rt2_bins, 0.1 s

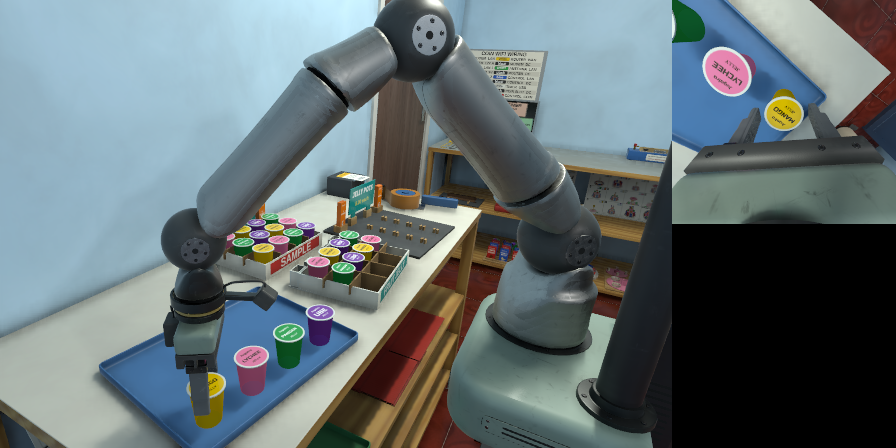R 432 369 826, 0 0 -100, -59 81 0, 69. Base. Camera 49 720 1262, 44 -83 -35, -87 -48 4

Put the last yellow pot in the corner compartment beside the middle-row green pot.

0 128 128 128 128 128 128 163 128 128 128
